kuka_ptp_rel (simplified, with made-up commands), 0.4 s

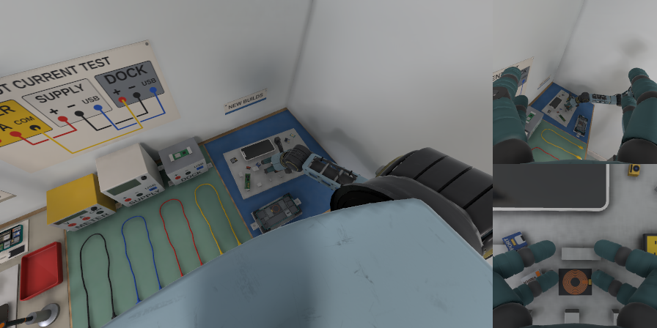R joints -18 38 -12 102 17 -48 118, 420 -336 15, 50 -4 -87, -7 -100 0, 34, tips 19 -25 110, 19 25 110, -19 25 110, -19 -25 110. L joints 42 52 18 93 -51 94 -99, 427 312 651, 25 -96 -7, -88 -26 40, 112, tips 19 66 131, 19 -66 131, -19 -66 131, -19 66 131. Torso joints 899. Base. Head -28 60. Camera 111 -31 720, 44 -24 -87, -48 -88 0

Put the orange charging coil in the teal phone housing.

R: PTP_REL {A1 0.72, A2 -0.68, A3 -0.50, A4 -1.79, A5 -0.12, A6 0.96, A7 -0.53}
L: PTP_REL {A1 0.35, A2 -0.06, A3 -0.52, A4 -0.22, A5 -0.18, A6 -0.11, A7 -0.11}
